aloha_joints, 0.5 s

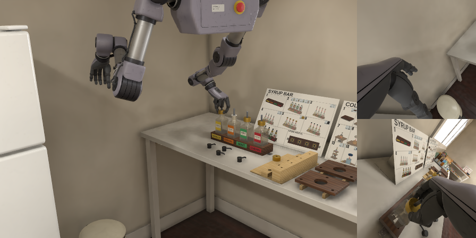R joints 31 -4 36 -20 -100 155, 443 -308 168, 0 0 -100, -86 -51 0, 29, tips 15 25 124, 23 70 125, 5 67 125, -12 43 55, -28 40 51. L joints -5 21 128 15 -84 13, 430 331 396, 0 0 -100, -100 0 0, 96, tips 15 12 123, 26 -105 124, 5 -106 125, -16 -106 122, -40 -102 103. Torso joints 732. Base. Camera -1183 706 703, 87 -40 -29, -43 -90 -4
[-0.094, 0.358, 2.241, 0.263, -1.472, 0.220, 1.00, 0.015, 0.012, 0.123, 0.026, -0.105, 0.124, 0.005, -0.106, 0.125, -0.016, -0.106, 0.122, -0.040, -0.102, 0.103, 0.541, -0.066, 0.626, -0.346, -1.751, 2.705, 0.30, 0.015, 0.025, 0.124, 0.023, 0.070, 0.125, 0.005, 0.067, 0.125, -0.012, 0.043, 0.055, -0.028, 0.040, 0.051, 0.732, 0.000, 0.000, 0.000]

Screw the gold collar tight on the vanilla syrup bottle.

[-0.093, 0.358, 2.241, 0.263, -1.473, 0.220, 1.00, 0.015, 0.012, 0.123, 0.026, -0.105, 0.124, 0.005, -0.106, 0.125, -0.016, -0.106, 0.122, -0.040, -0.102, 0.103, 0.543, -0.067, 0.622, -0.350, -1.746, 2.693, 0.33, 0.015, 0.024, 0.124, 0.023, 0.071, 0.125, 0.005, 0.069, 0.125, -0.012, 0.042, 0.056, -0.028, 0.040, 0.051, 0.732, 0.000, 0.000, 0.000]
